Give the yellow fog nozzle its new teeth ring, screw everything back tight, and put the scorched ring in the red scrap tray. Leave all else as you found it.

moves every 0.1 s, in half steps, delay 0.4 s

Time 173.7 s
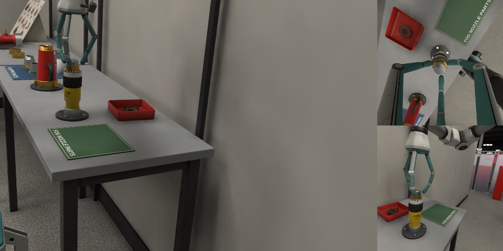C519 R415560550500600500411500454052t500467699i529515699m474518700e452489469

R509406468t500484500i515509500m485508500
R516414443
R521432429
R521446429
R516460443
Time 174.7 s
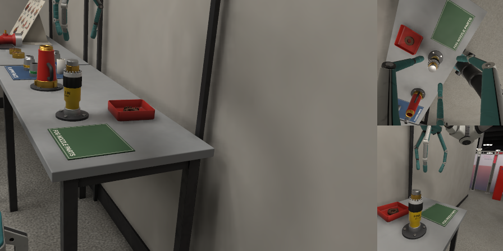C519 R420537536500600501411500454099t500444700i549528700m452528700e455477456

hold
hold
hold
hold
hold
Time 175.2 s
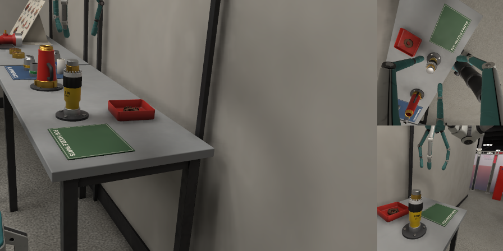C519 R421535533500600500411500454099t500444700i549528700m451528700e455476453

hold
hold
hold
hold
hold
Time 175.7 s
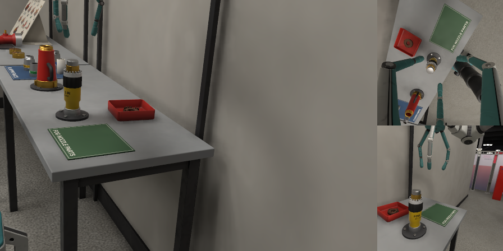C519 R421535533500600500411500454099t500444700i549528700m451528700e455476453

done
